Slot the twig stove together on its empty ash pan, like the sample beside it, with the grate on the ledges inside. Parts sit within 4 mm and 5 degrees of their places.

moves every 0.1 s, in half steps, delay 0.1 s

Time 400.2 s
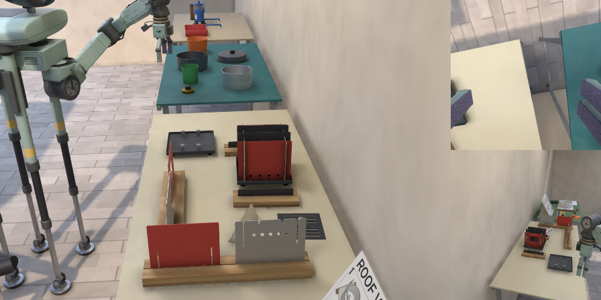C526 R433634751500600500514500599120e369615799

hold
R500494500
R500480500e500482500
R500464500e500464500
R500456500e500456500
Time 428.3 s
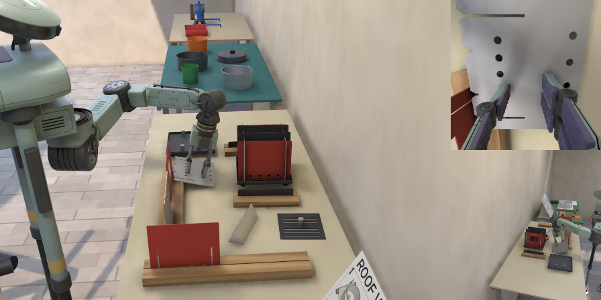C526 R474688602476597498597524506040e408637641

R502490501e504508500
R505476504500500500500e505494498
R502464510498500495500e493498501
R496462514497502488500e472498505
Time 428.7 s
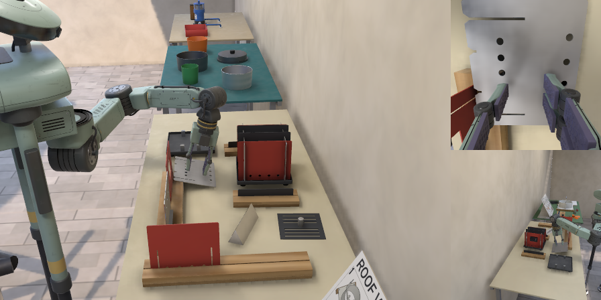C526 R475685602476597498597524506044e409641641

R485470520496504479500
R477486523494504473500
R474490526493504471500
R474490526493504471500
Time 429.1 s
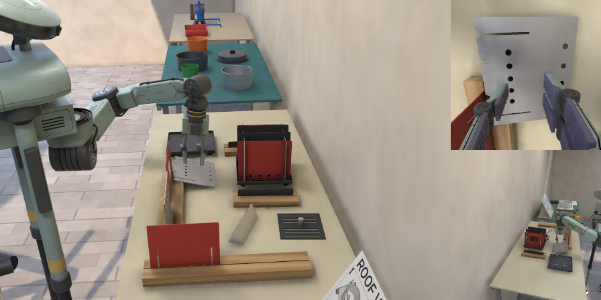C526 R471679607493600495600507503044e398643643

R474490526494504469500
R474490526494504469500
R472490525493504471500
R473490523493504471500e421552476
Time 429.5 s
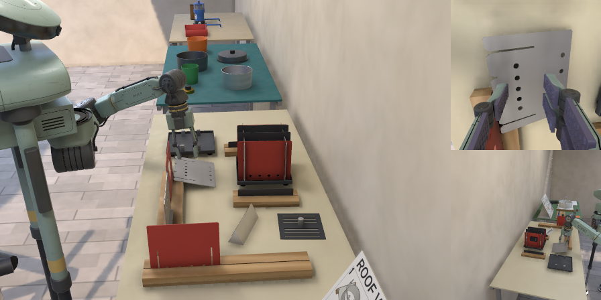C526 R465677612516598490599484500044e379653642

R477496518493504471500e425556472
R480500511493504471500
R485504504493504471500
R486504503493504471500
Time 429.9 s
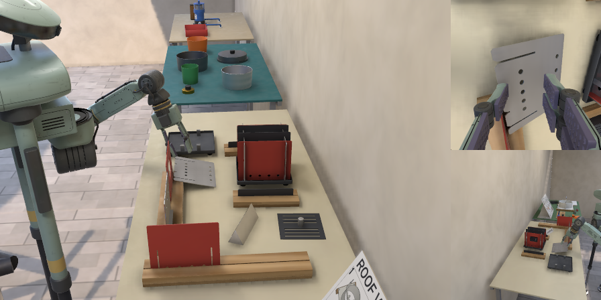C526 R460676616538591484592462499044e363666636

R484506502493504471500
R484506502493504471500
R487504501495504472500
R485504500495506472500
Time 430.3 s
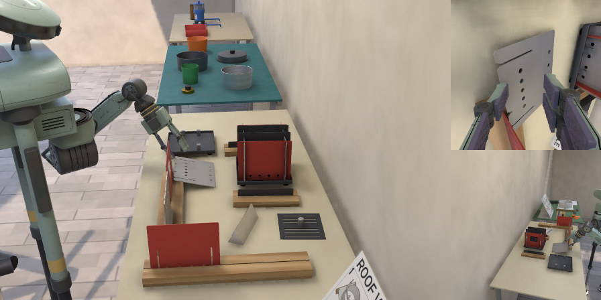C526 R457677616556580478581442499044e353683625

R485506500493506471500
R485506500493504471500
R485504500493504471500e494568430
R485504500493504471500e500562430
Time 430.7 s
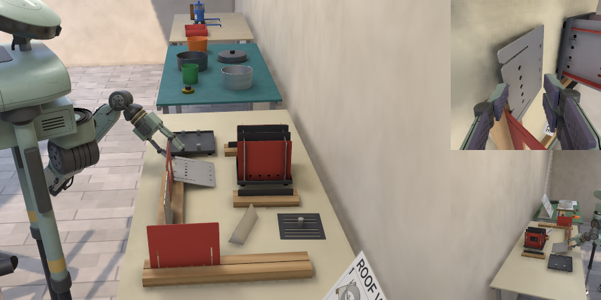C526 R454678616572564473566425499044e350700610

R484504502493504471500
R486504503493504471500
R484502502495504472500
R485504500494504473500e518542438
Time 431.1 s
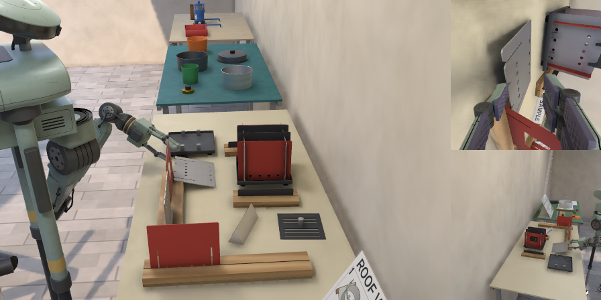C526 R450678616584544468547412501044e352714595

R489516500495504481500e514532449
R496528500
R500522500
hold
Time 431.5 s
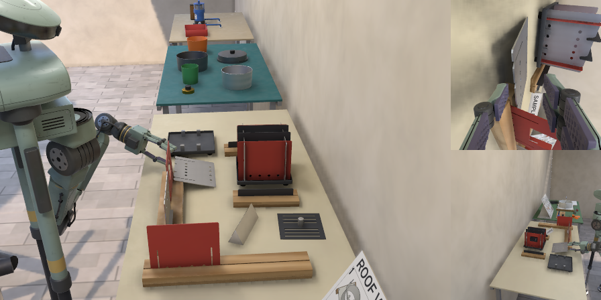C526 R448682616588533465537407503044e356722583

hold
R508500497500500500500
R517500492501500498500
R522504490
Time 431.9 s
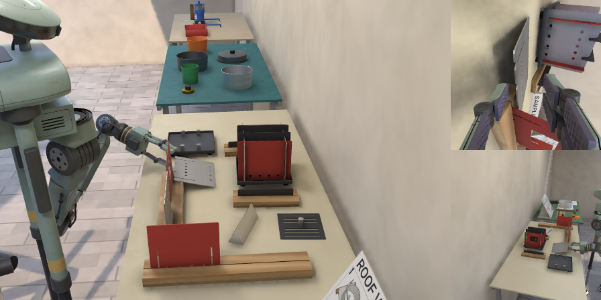C526 R449683616587534465537407503044e357723583

R524508491
R526508490
R526510490
R527510488
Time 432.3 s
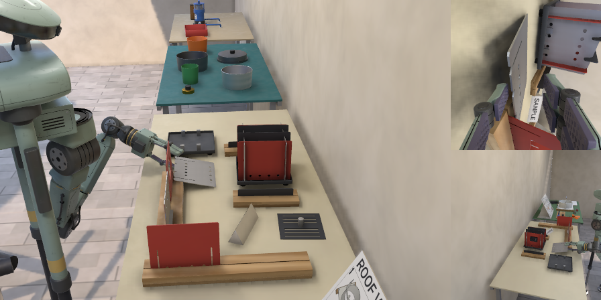C526 R455684614588533465536407502044e360724582

R526510490
R523508493
R518506493e505502498
R511504496e499500497
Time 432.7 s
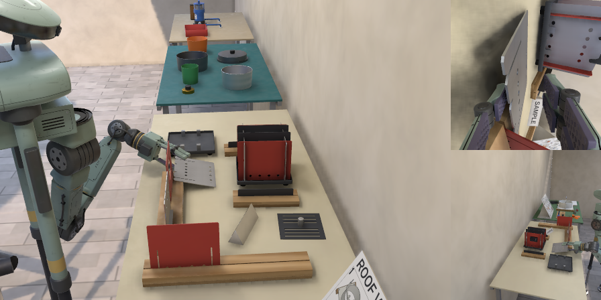C526 R461686612588533465536407502044e364726581

hold
hold
R500500500500500500460
R500500500500500500460
R500500500500500500460
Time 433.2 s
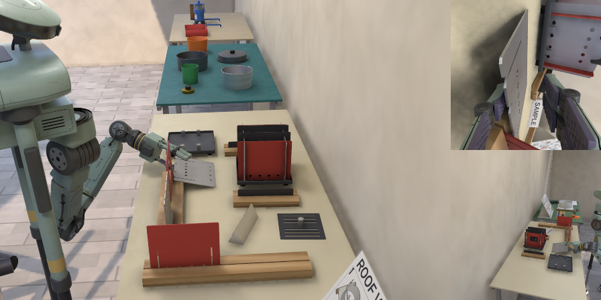C526 R461687611588533465536407502044e363726581

R500500500500500500462
hold
hold
hold
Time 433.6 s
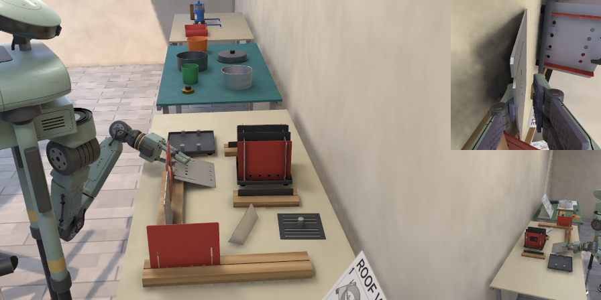C526 R462687611588533465536407502014e364726581

hold
hold
hold
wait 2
R498484505497496503500
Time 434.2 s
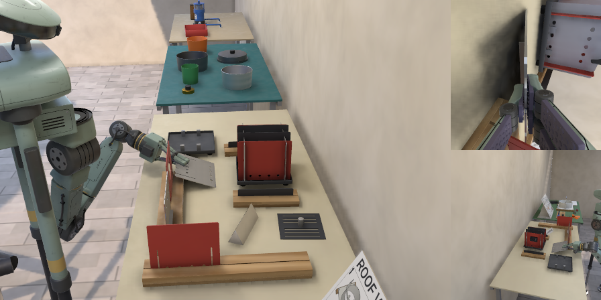C526 R462687611588533465536407502002e364726581

R499466513493492506500
R500444520490486509500
R500430526487482510500
R498432530487480510500e466442572
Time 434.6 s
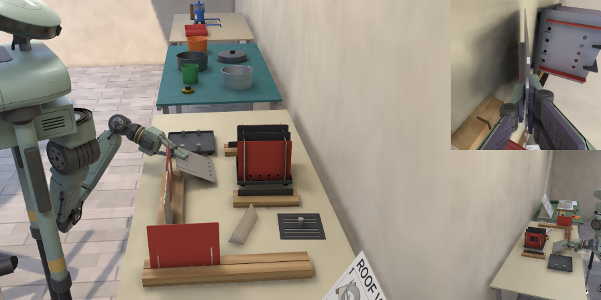C526 R461680614588537469541409509002e359721590

R497446531485480509500e471446557
R496460533484478511500
R498472534484478511500
R496476535484478511500
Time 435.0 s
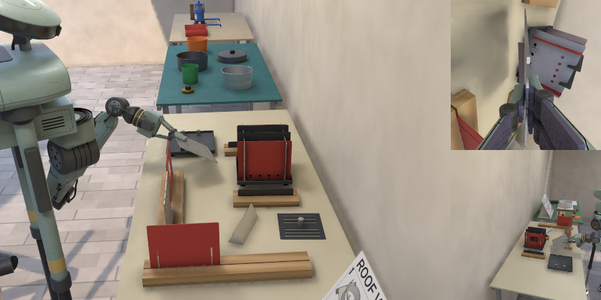C526 R461668621588542478547415525002e352708604

R496478535484478511500
R495478537484478511500
R496476535484480511500
R496476535484480512500
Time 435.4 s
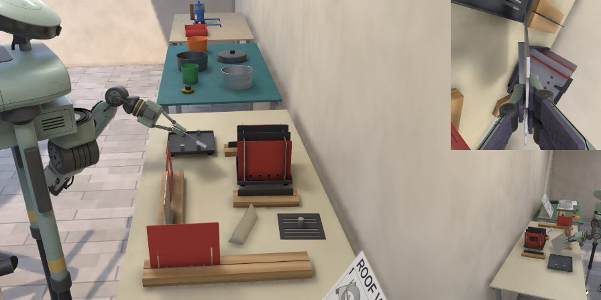C526 R460663628586549488549424542002e350699612

R494476534485478513500e486446531
R494476534486478511500e488446527
R493476536486478511500e491448526
R496476535484478512500e496448529
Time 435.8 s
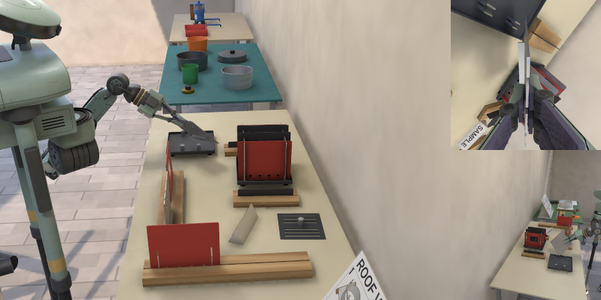C526 R459658636582557495548435558002e347687619

R496476535484478512500e499446528
R496476535486478511500e499448523
R496478535486480511500e504452521
R497484536484480511500e505454519
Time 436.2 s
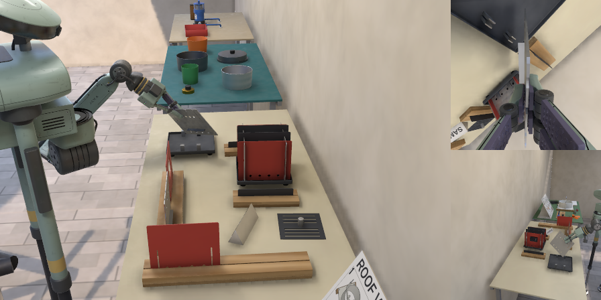C526 R458654644576565501544448573002e347674625

R499490537484478512500
R499492537485478513500
R501490538486478511500
R501490538486478511500
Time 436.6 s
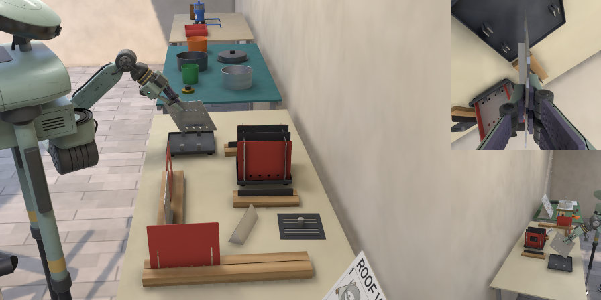C526 R458651652568573504536462585002e349664630

R502490536486480511500
R499492537486480511500
R501492538485478513500
R501490538485478513500e519454512
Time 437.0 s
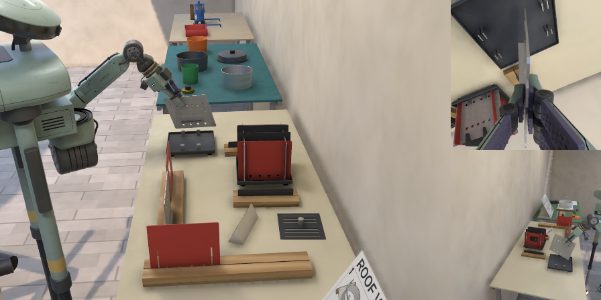C526 R458650660560580506524475594002e353654634

R501490538486478511500e523458512
R499490537486478511500
R502492536485478513500
R501492538485478513500
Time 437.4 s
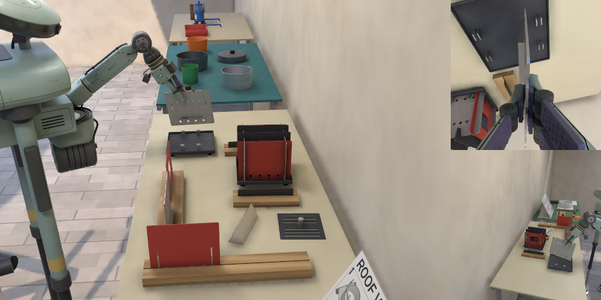C526 R459648669550586505510488599002e359645637

R500492535486480511500e527462508
R498510534490484509500e520480504
R497530531493488506500e510502502
R500536524e503514503
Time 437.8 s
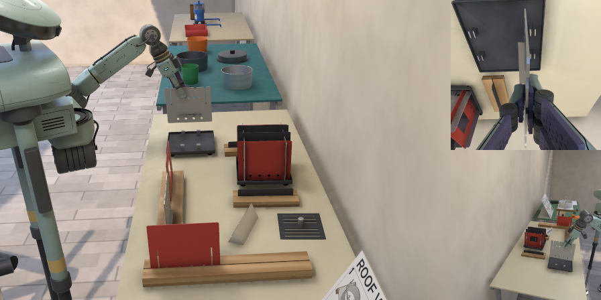C526 R459648677541591503496499600002e365638638

R500530515
R498518505500500500500
hold
hold
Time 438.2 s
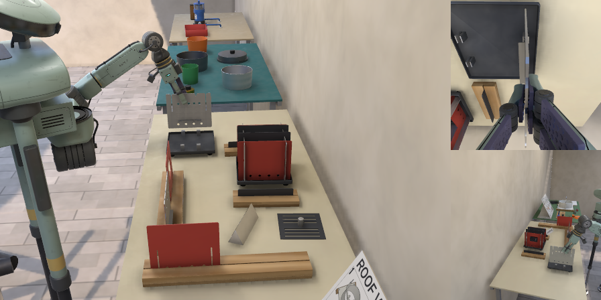C526 R459655680540592502494500600002e365641639

hold
hold
hold
R501504498503500499500
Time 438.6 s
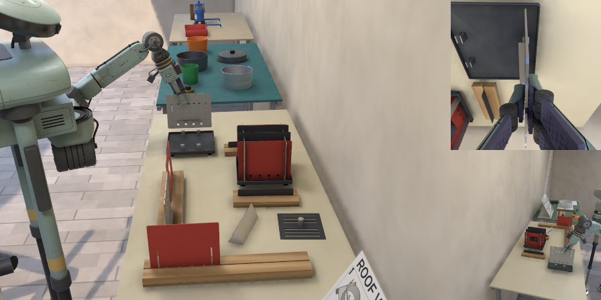C526 R459655680539592502494500600002e365641639

R503512497503500497500
R501516498
R500518500
R500522500
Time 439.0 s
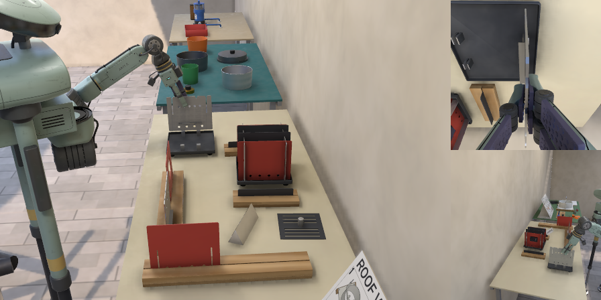C526 R459658680540591503494499600002e364643639

R498524499
R498522499
R498516499
hold
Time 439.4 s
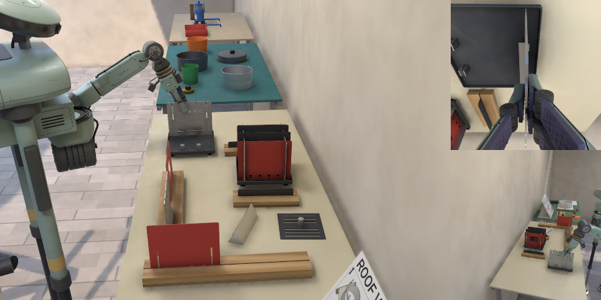C526 R459664680540591503494499600002e363647638

hold
hold
R500500500500500500510
R500500500502500501508
hold
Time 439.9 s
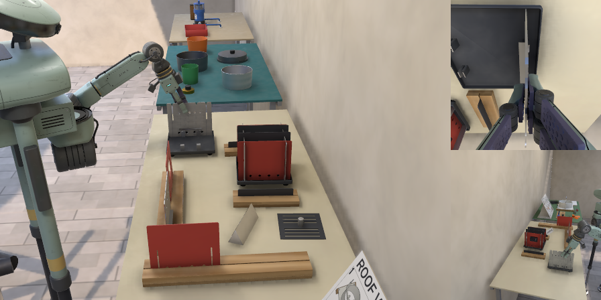C526 R459664680540591503494499600005e363648638

R500502500
hold
hold
hold
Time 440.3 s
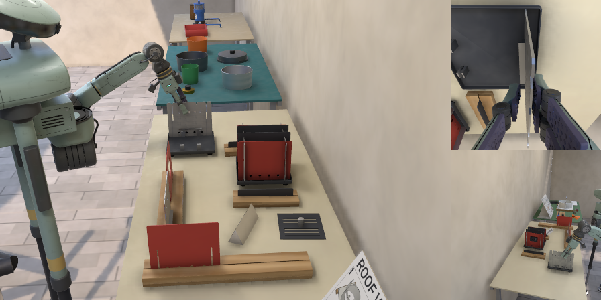C526 R459664680540592504494498600014e363648638

R500478500499500506516
R500452500499500513500e526442509
R500424500499500517500e537422510
R498412495497502516500e538416503
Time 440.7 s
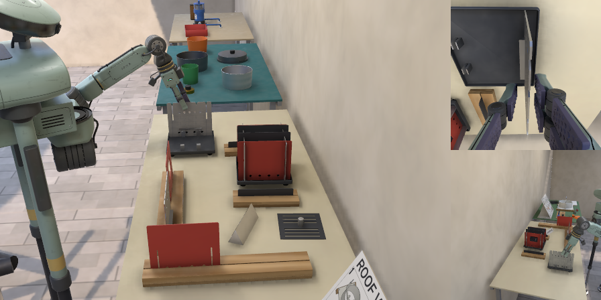C526 R459659680536593504494498600022e366642639

R498418469498508514500e521402492
R500440439500518515500e500406480
R500466415502524516500e494438484
R500490400500528515500e495470491
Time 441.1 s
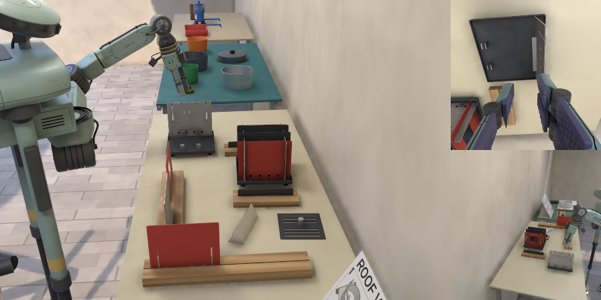C526 R459642673524597501501499600030e370622637

R500500395500532515500e492468488
R499502393502532516500e494460484
R499504393502532516500e503466488
R500506395502532516500e511478494
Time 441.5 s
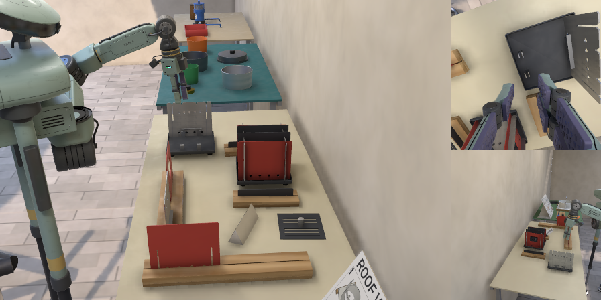C526 R459641647511599499526498596030e369614634

R501506393503532514500e519482497
R501504393503532512500e522484499
R502506392500532509500e523488501
R503508394498532504500e521494503
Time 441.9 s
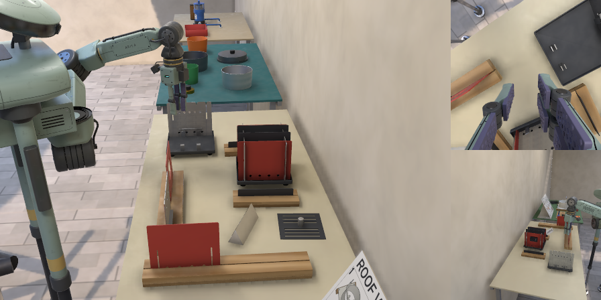C526 R458642624500600501549499587030e372609633

R502508392498532499500e523496503
R501508393498532499500e529496504
R503508394498532499500e544506510
R503510392498532499500e556508511
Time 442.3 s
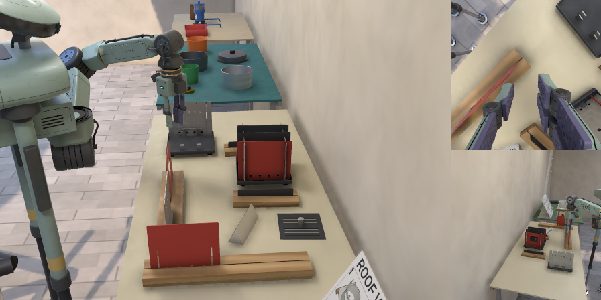C526 R458644601500600501568499573030e377607634

R502510390497532501500e561496505
R502508392497532501500e564484498
R502508390498532499500e569480493
R503508394498532499500e587496495
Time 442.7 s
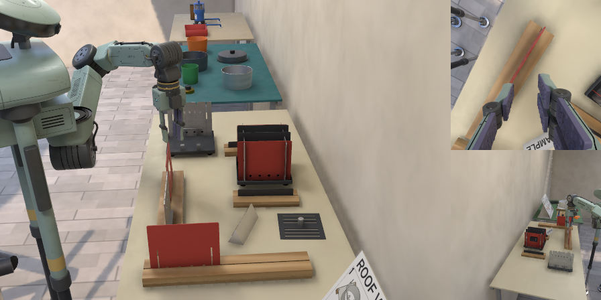C526 R459646577499600501584500555030e390605634

R503510392496532498500e609508491
R504510391496532498500e610502483
R503510392498532499500e619504472
R503508394497532501500e622504460
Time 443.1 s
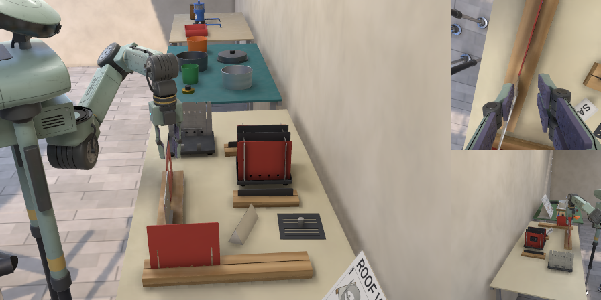C526 R459648554500600501594500533030e411603631

R503508394497530501500e618504449
R502508400498528499500e619516443
R502506426498522499500e588518453
R501504452498514499500
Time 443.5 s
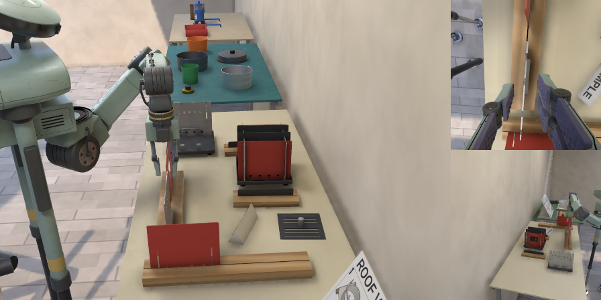C526 R459650532500600501599500511030e438604620

R501502477498506499500
hold
R500500500
hold
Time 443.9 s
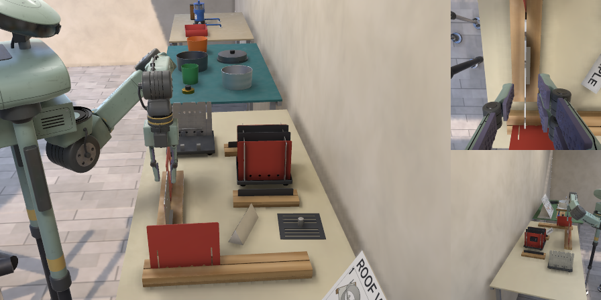C526 R459650528500600501600500507030e445605615

R500502500
R499516502
R499532502498500499500
R499554502
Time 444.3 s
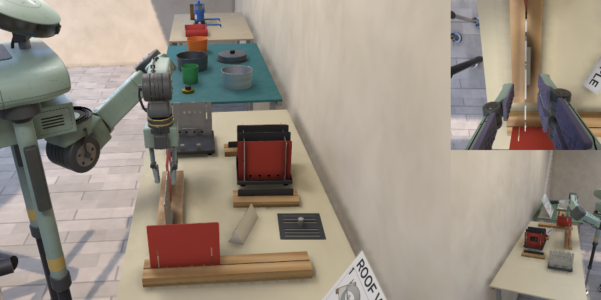C526 R459653528500600500600500507030e445605616

R500568500500500500490
R500562500e506518507
R498542499
R497520501
